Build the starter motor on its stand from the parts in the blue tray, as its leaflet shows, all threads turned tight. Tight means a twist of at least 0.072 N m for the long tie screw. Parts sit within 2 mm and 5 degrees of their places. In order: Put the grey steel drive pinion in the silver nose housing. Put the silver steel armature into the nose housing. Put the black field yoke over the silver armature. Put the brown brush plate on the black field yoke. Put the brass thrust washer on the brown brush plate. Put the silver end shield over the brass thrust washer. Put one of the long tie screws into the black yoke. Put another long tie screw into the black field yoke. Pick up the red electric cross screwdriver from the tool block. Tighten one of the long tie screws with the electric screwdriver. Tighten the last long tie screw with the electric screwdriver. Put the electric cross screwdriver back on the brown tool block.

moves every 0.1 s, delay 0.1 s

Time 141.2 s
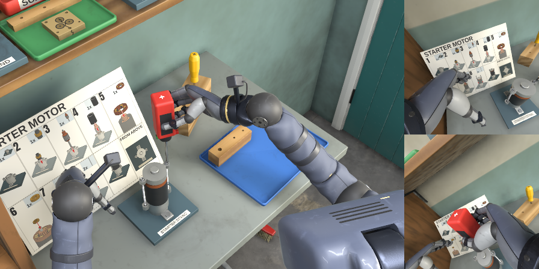C549 R482702442413538469466499594036t516519625i522570626m504570625r488570621l472566609e588740414 L445733412528592527569500427096t515512623i521394624m504394625r487393622l472396602e446745324

R498495501
R499491501
R500488501
R501490499t501533490i499487496r500495499l501497500
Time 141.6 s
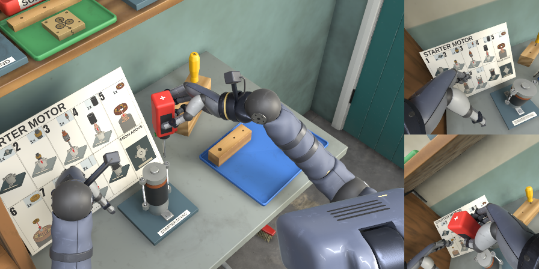C549 R482701442413539469466501594036t510518624i522568625m504570625r488572622l471568609e587739415 L444733413529592527569500427096t515512623i521394624m504394625r487393622l472396602e446745324

hold
Rt503534490m501489496
hold
Rt504534490l501497499
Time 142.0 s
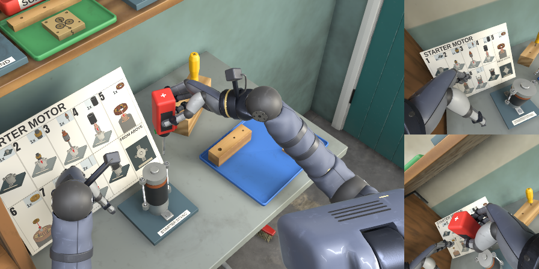C549 R482699442413539469466500594036t510518624i522568625m504570625r488572622l471567610e587738415 L445733412529592527569500427096t515512623i521394624m504394625r487393622l472396602e446745324

hold
Rt505534490
hold
R500498499
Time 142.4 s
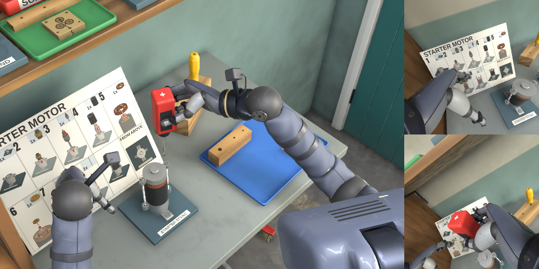C549 R482699442413538469466500594036t512518625i522569625m505570625r488571622l471566609e587738415 L445733412529592527569500427096t515512623i521394624m504394625r487393622l472396602e446745324

R495495495
R490492490499500499500
R484493484497501498500
R480496481496501498500
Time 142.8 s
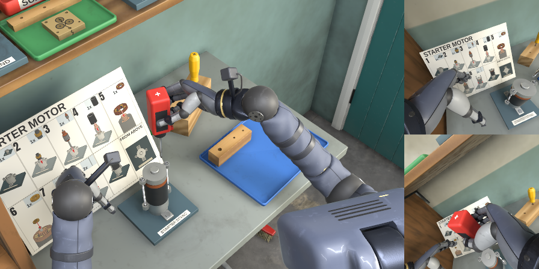C549 R479697439413539468466502594036t513518625i522569625m505570625r488571622l471566609e584737416 L445733412528592527569500427096t515512623i521394624m504394625r487393622l472396602e446745324

R477498479496501498500t504534490i499486496l500498500e481494499
R478500480496501498500e488489503
R485503485497501499500e494492503
R492506491t504534490l501500500
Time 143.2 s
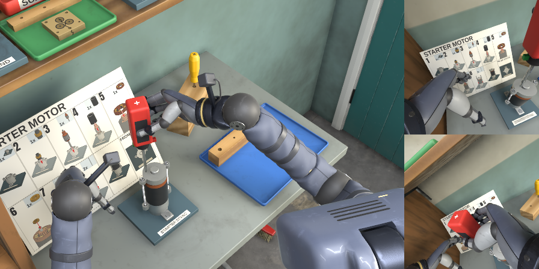C549 R469697431414539467468508594036t514518625i521569625m505570625r488571622l471565609e577734416 L444733412529592527569500427096t515512623i521394624m504394625r487393622l472396602e446745324

R497505495
hold
hold
hold
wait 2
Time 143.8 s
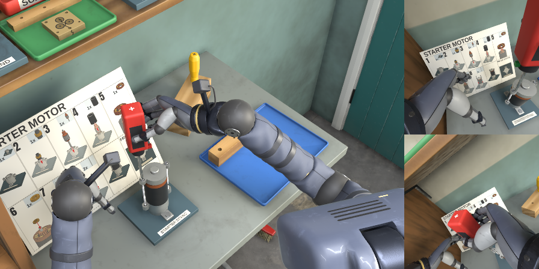C549 R468699429414539467468509594036t515518625i521569625m505570625r488571622l471566609e576734415 L444733412529592527569500427096t515512623i521394624m504394625r487393622l472396602e446745324

hold
R501500500501500500500
R501502500503500501500
R501503500504500501500
R501503500503500501500t505534490l499499500
R500501500502500501500
